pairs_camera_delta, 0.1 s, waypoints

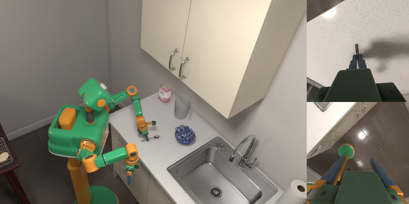R -120 396 1502, -7 72 69, -14 68 -72, 80. L -44 265 2003, 18 65 74, -34 -67 66, 7. Camera 1597, 7 -72 -69

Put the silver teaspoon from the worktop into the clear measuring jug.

R: position x=+0 y=+0 z=+0 | L: position x=+8 y=-43 z=-31 rotation rx=-2.8 ry=-10.7 rz=-13.7 grip=-7
